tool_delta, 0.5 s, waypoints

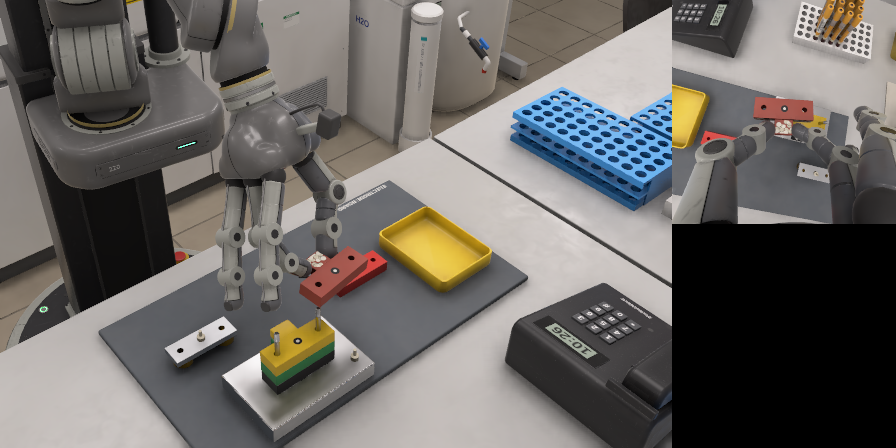R -19 608 668, 35 85 -39, -62 -10 -78, 20, tips 0 -24 175, 30 99 175, 0 20 177, -30 99 175. Base. Camera 769, 1 65 76, 100 -2 0

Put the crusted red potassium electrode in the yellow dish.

R519397503536491438485t500512496i500496502m500480492r500497502 B500500500
